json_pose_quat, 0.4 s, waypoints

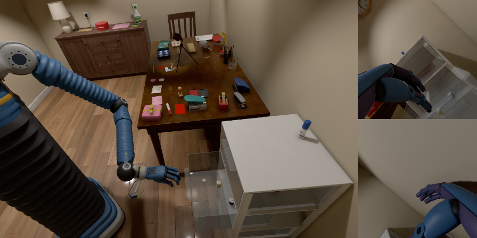R 812 -18 805, 28 95 -13, 94 -30 -15, 116, tips 15 -27 139, 23 111 142, 6 111 142, -11 111 137. L 660 441 277, 41 41 -81, -58 -58 -58, 25, tips 15 -22 144, 23 -61 142, 6 -62 142, -11 -62 137. Camera 1048 181 1103, -55 50 -67, 73 67 -10
{"right": {"position": [0.812, -0.018, 0.805], "rotation": [0.431, -0.636, -0.404, -0.497], "gripper": 0.116, "thumb": [0.015, -0.027, 0.139], "index": [0.023, 0.111, 0.142], "middle": [0.006, 0.111, 0.142], "ring": [-0.011, 0.111, 0.137]}, "left": {"position": [0.660, 0.441, 0.277], "rotation": [0.281, -0.880, 0.365, -0.117], "gripper": 0.025, "thumb": [0.015, -0.022, 0.144], "index": [0.023, -0.061, 0.142], "middle": [0.006, -0.062, 0.142], "ring": [-0.011, -0.062, 0.137]}}

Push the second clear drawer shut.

{"left": {"position": [0.648, 0.424, 0.189], "rotation": [0.280, -0.880, 0.365, -0.116], "gripper": 0.026}}
